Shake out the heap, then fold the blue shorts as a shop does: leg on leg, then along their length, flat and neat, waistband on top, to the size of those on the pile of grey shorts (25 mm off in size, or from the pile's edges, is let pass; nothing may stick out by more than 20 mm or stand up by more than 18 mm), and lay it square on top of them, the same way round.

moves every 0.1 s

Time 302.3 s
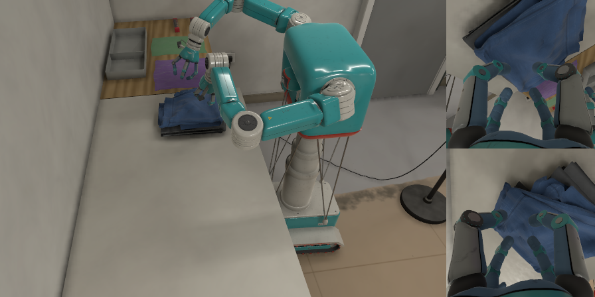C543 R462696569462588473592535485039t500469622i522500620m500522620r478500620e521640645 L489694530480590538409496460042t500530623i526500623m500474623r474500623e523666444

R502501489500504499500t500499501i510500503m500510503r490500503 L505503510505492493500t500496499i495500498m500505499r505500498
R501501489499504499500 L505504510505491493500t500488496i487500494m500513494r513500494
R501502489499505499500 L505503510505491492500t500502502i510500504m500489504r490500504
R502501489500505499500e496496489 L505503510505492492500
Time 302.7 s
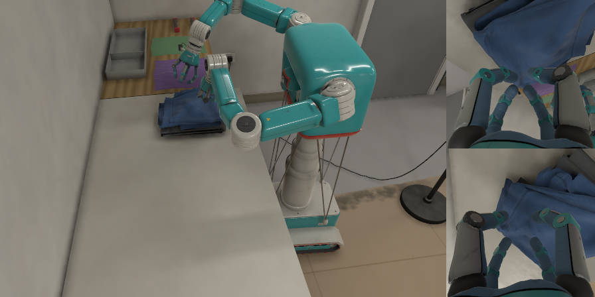C543 R462697565462589475592533478048t500469623i530500623m500530623r470500623e519640640 L490696534485589542415509448022t500521620i514500619m500486619r486500619e522669447

R502501489500505500500 L505504509506492493500
R502501489499504500500 L504504509505491493500t500502501
R502503490499504499500 L504504510505491493500
R502504491 L504504510505492493500
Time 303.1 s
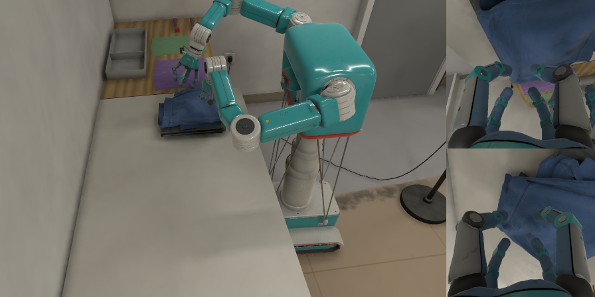C543 R463698560461589476590532472050t500468623i531500623m500531623r469500623e517639636 L492698538489587547424523439038t500526623i525500623m500474623r475500623e522673449

R502505492 L504504509505492493500i501500500r499500500
R503505492 L504504510505492493500
R503505492 L503504510505493494500
R503506493 L503506509504494495500
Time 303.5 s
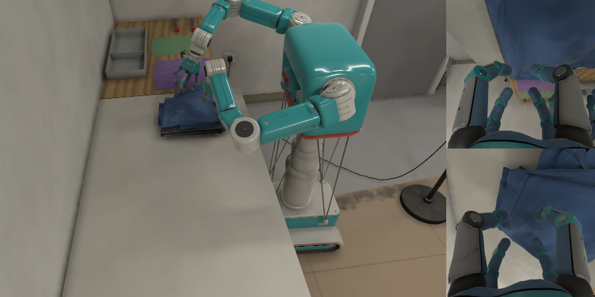C543 R463701557461589477590532471050t500468623i531500623m500531623r469500623e516641633 L493701543492585553434535433039t500526623i526500623m500474623r474500623e523677450

R503506493 L503509508502496496500
R502506493 L502513509501498498500
R502506493 L501515509
R503507494 L501517508
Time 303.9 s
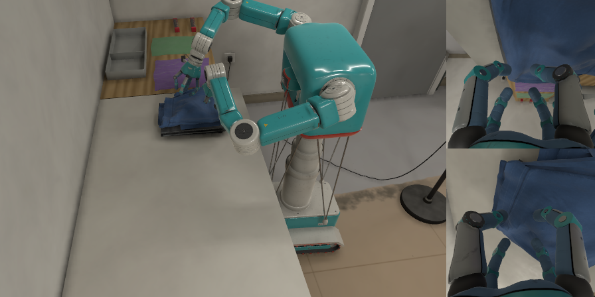C543 R464705553461589477590532471050t500468623i531500623m500531623r469500623e514642631 L494706546493584554438539432039t500526623i526500623m500474623r474500623e523680453

R503506494 L501517507
R503506494 L501517507
R503506494 L501517508
R503506495 L501517507
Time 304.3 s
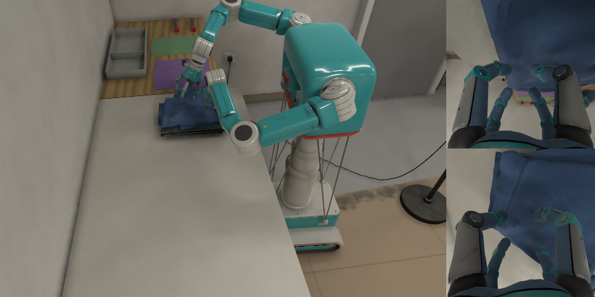C543 R465708551461589477590532471050t500468623i531500623m500531623r469500623e513644628 L494714550493584554438539432039t500526623i526500623m500474623r474500623e524685455

R502505496 L501515507
R502502497 L501508504
L501502501
hold
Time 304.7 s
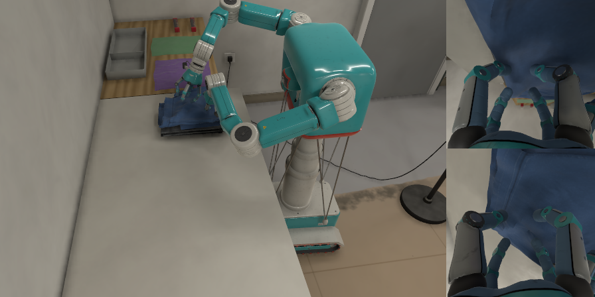C543 R465710550461589477590532471050t500468623i531500623m500531623r469500623e513645627 L494719551493584554438539432039t500526623i526500623m500474623r474500623e525687457

hold
hold
hold
R500498500
R500498501
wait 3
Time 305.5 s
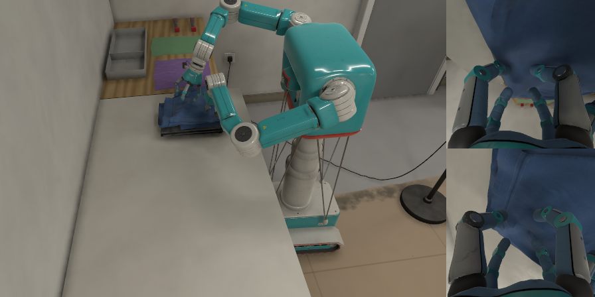C543 R465709550461589477590532471050t500468623i531500623m500531623r469500623e513645628 L494719551493584554438539432039t500526623i526500623m500474623r474500623e525687457

R500503499
R500508499
R500511499
R499510499
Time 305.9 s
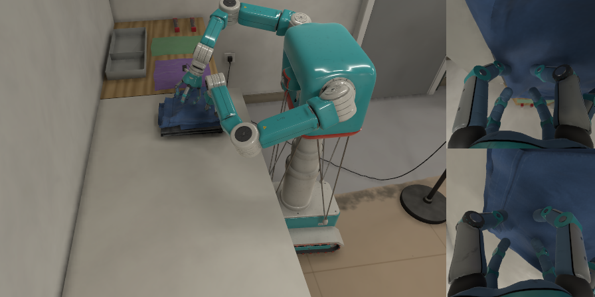C543 R465713549461589477590532472050t500468623i531500623m500531623r469500623e513647627 L494719551493584554438539432039t500526623i526500623m500474623r474500623e525687457

R499509499
R498508499
R497505499
R494503498
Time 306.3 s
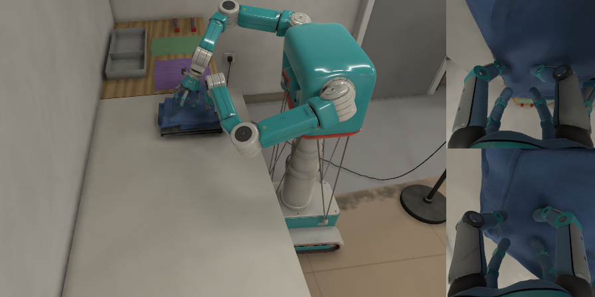C543 R463717549461589477590532471050t500468623i531500623m500531623r469500623e512650626 L494719551493584554438539432039t500526623i526500623m500474623r474500623e525687457

R491501498
R489500498
R488500498
R487500497
